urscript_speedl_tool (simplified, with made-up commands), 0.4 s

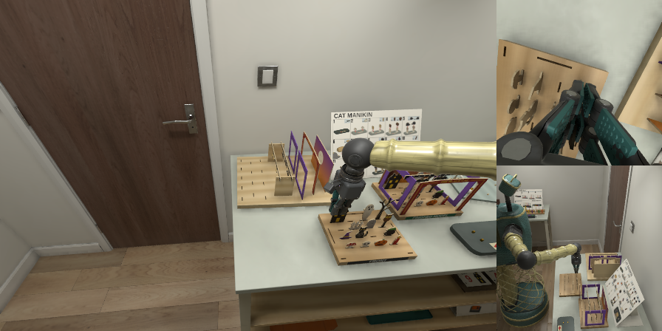R 306 580 501, 0 100 0, -9 0 100, 2. Base. Camera 673, 0 61 79, 100 0 0

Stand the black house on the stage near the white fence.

speedl(in_tool([0.000, -0.001, -0.005, 0.00, 0.00, 0.00]), a=5)
rq_move(225)
set_base([0.000, 0.000, 0.000])
